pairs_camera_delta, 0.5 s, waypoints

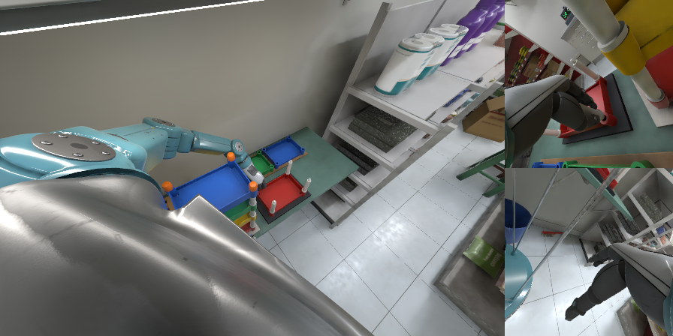R 245 613 613, 6 59 80, 27 -78 56, 96, tips 15 -12 123, 21 106 124, 4 106 125. L 19 87 786, 10 54 84, -80 -45 39, 10, tips 15 -32 124, 22 -57 126, 4 -57 126. Base. Head 38 53. Camera 1601, 0 -60 -80

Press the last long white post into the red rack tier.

R: position x=+0 y=+0 z=+0 thumb thumb_x=+0 thumb_y=+0 thumb_z=+0 index index_x=+0 index_y=+0 index_z=+0 | L: position x=+2 y=+3 z=+6 rotation rx=-0.3 ry=+0.0 rz=+0.0 grip=-10 thumb thumb_x=+2 thumb_y=-11 thumb_z=-3 index index_x=-1 index_y=+8 index_z=-3 middle middle_x=+0 middle_y=+3 middle_z=-1 | base forward=+0 left=+0 turn_left=+0.0
